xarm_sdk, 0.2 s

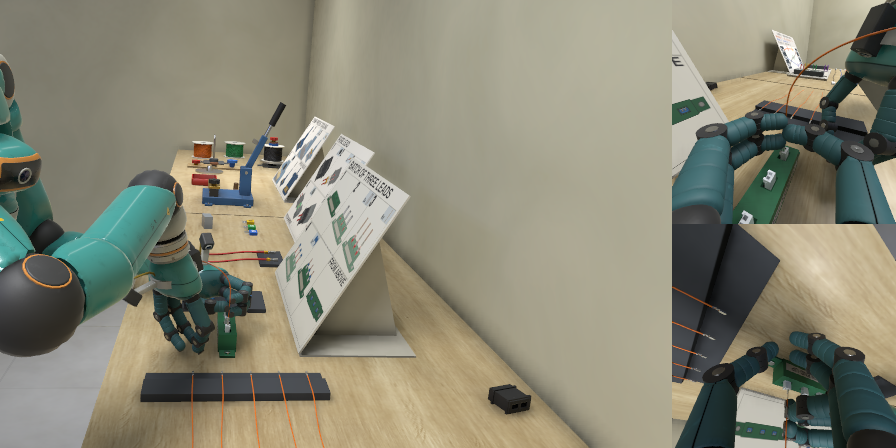R 421 -80 31, 24 18 -95, -62 78 -1, 11, tips 0 -15 145, 12 14 146, -12 13 146. L 478 -38 66, 38 -92 -8, -92 -38 -1, 0, tips 0 7 130, 12 -5 131, -12 -5 131. Base. Camera 421 -1019 435, 21 95 -22, 98 -19 9
right.set_servo_cartesian([420.8, -79.9, 30.8, -179.6, 17.6, -141.5])
right.set_gripper_position(74)
right.move_thumb(0.0, -14.5, 145.2)
right.move_index(11.5, 14.0, 146.0)
right.move_middle(-11.5, 13.2, 146.3)
left.set_servo_cartesian([478.2, -37.6, 66.4, -175.7, -85.6, -71.7])
left.set_gripper_position(0)
left.move_thumb(0.0, 7.1, 129.5)
left.move_index(11.5, -5.0, 130.9)
left.move_middle(-11.5, -4.9, 130.9)
base.move(0.0, 0.0, 0.0)

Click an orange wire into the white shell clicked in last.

right.set_servo_cartesian([420.7, -79.9, 30.5, -179.6, 17.6, -141.5])
right.move_thumb(0.0, -13.8, 145.0)
right.move_index(11.5, 13.7, 146.2)
right.move_middle(-11.5, 12.7, 146.4)
left.set_servo_cartesian([478.2, -37.6, 74.4, -174.7, -85.7, -72.6])
left.set_gripper_position(2)
left.move_thumb(0.0, 3.9, 127.5)
left.move_index(11.5, -1.9, 129.1)
left.move_middle(-11.5, -2.1, 129.6)
base.move(0.0, 0.1, 0.0)
